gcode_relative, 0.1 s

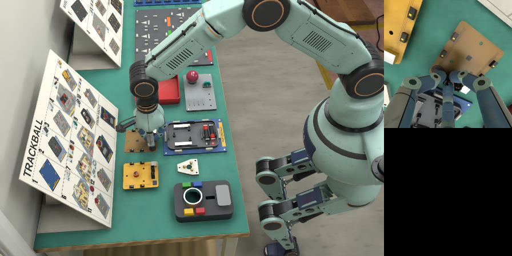R 536 86 21, -1 0 -100, 13 -99 0, 8, tips 0 -12 147, 10 6 147, -11 6 147. Base. Camera 385 809 972, 3 -63 -78, -100 -5 1

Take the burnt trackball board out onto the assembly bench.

G91 G1 X0.0 Y0.0 Z0.0 A0.0 B0.0 C0.0 S13.9
M100 (thumb) 0.0 -2.4 0.2
M100 (index) 1.8 1.2 0.2
M100 (middle) -1.9 0.7 0.2
